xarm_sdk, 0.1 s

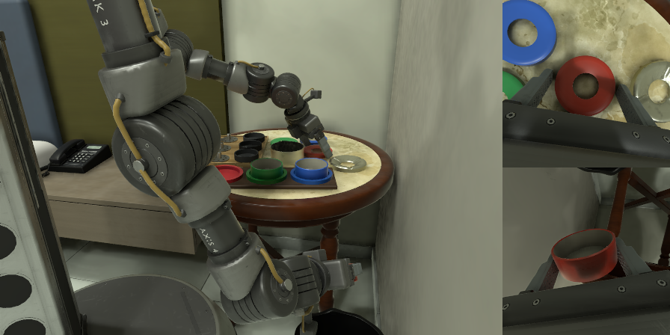R 439 -199 49, 75 46 -48, -65 66 -37, 78. L 635 176 158, 50 1 -87, 3 -100 0, 96. Base. Camera 56 -697 532, 36 85 -38, 91 -40 -4
right.set_servo_cartesian([439.0, -199.4, 49.3, -141.9, 52.6, -103.5])
right.set_gripper_position(605)
left.set_servo_cartesian([635.4, 176.1, 157.6, 179.8, -29.9, 2.1])
left.set_gripper_position(743)
base.move(0.0, 0.0, 0.0)

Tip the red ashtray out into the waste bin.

right.set_servo_cartesian([439.2, -200.3, 49.4, -140.7, 51.8, -102.1])
right.set_gripper_position(528)
left.set_servo_cartesian([635.5, 175.9, 157.4, 179.8, -29.9, 2.1])
left.set_gripper_position(744)
